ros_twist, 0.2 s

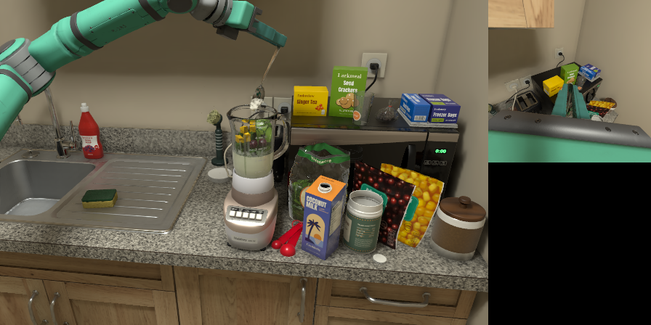R 647 -456 508, 63 -66 -41, -72 -69 0, 12. Camera -260 -494 618, 90 12 -43, 13 -99 -1

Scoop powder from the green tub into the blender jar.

twist: {linear: {x: -0.067, y: 0.071, z: 0.028}, angular: {x: -0.51, y: -0.47, z: -0.04}}
gripper: {position: 0.000}
